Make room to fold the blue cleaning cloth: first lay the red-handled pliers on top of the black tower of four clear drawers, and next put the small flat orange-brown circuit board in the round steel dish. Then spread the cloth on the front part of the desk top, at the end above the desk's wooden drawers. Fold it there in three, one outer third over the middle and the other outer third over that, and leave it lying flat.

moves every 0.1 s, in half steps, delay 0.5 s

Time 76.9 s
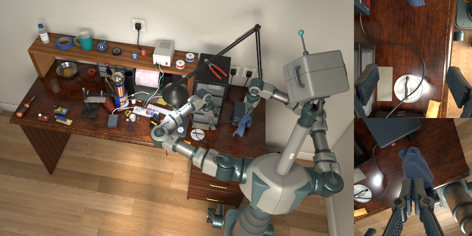C551 R611828529505600507583500444002e679790491 L564847524537593494484500401091e489811470

hold
hold
hold
hold
hold
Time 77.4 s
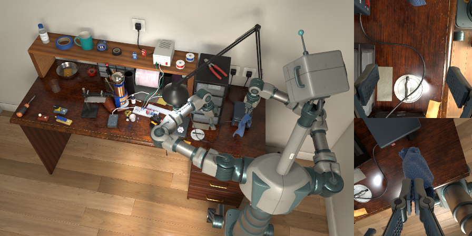C551 R611828529505600507583500444002e679790491 L564847524537593494484500401091e489811470

hold
hold
R488498493500520500500e479484499
R475498490500538500500e466478494
R473498489500544500500e463488496
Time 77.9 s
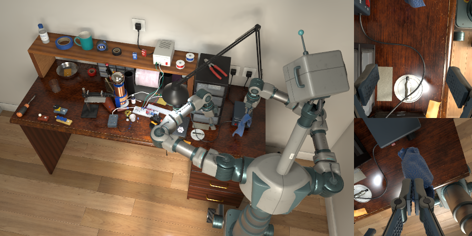C551 R611828529505600507583500444002e679790491 L564847524537593494484500401091e489811470

R473498489500544500500e461496497
R477500489501544502500e466500498
R481504487501540502500e471500498
R491512482500530500500
R501522479500518500500
